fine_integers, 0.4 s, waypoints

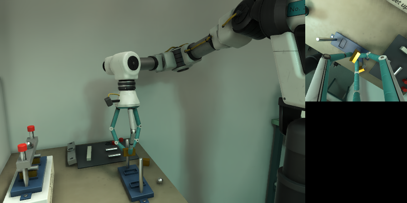R 397 -336 95, 3 14 -99, 0 -99 -14, 19, tips 0 -19 199, 11 9 198, -11 9 198. Base. Camera 582 363 416, -36 -91 -21, -93 36 0
39662,-33634,9491,-30005,25,-422,1913,0,-1936,19908,1076,933,19819,-1080,937,19819,0,0,0

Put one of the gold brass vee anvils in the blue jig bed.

39309,-33441,4278,-29977,48,-416,459,0,-1116,19680,667,399,19638,-665,398,19637,-2,-16,-1
